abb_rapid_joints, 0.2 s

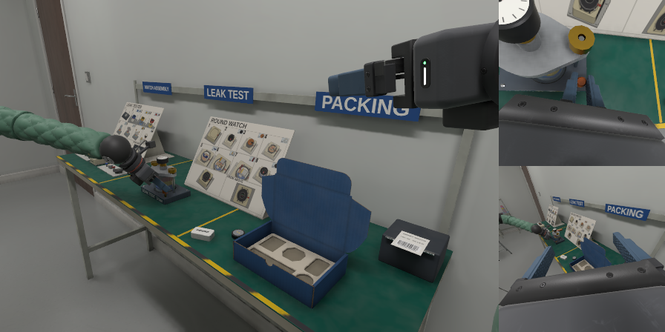R joints 28 35 34 125 -79 89 -22, 581 -452 436, 58 81 -11, 81 -56 15, 110. L joints 78 66 -94 128 -140 59 65, 719 279 58, 65 -12 -75, -18 -98 0, 17. Torso joints 601. Base. Camera 255 -556 438, 69 65 -31, 68 -73 1
T_ROB_R: MoveAbsJ [28.4,35.1,33.9,124.9,-78.8,89.3,-22.2], vmax, fine, tool0;
T_ROB_R: g_MoveTo 110.0;
T_ROB_L: MoveAbsJ [78.4,66.4,-93.6,127.6,-140.2,59.3,65.4], vmax, fine, tool0;
T_ROB_L: g_MoveTo 16.9;
Set_torso [601.1];
Set_base [0.0,0.0,0.0];

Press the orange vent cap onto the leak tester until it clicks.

T_ROB_L: MoveAbsJ [77.9,66.2,-93.9,127.3,-141.1,58.8,65.8], vmax, fine, tool0;
T_ROB_L: g_MoveTo 8.1;
Set_base [-0.1,0.0,0.0];
